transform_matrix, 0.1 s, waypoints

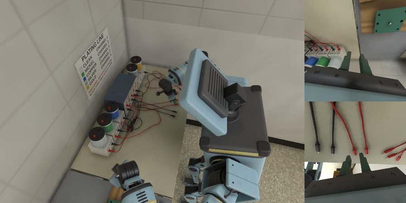R 330 -373 51, -38 -18 -91, 44 -90 0, 26. L 496 302 221, 40 -14 -90, 34 94 0, 26. Base. Camera 265 535 1109, 17 -62 -77, -96 -27 1
right matrix: 0.816 0.436 -0.381 0.330 0.395 -0.900 -0.183 -0.373 -0.423 -0.001 -0.906 0.051; gripper: 0.026
left matrix: -0.852 0.337 0.401 0.496 0.305 0.941 -0.144 0.302 -0.426 -0.001 -0.905 0.221; gripper: 0.026
base: 0.000 0.000 0.000

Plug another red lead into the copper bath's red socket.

right matrix: 0.817 0.431 -0.382 0.320 0.391 -0.902 -0.181 -0.376 -0.423 -0.001 -0.906 0.030
left matrix: -0.853 0.333 0.402 0.496 0.301 0.943 -0.141 0.301 -0.427 0.001 -0.904 0.221
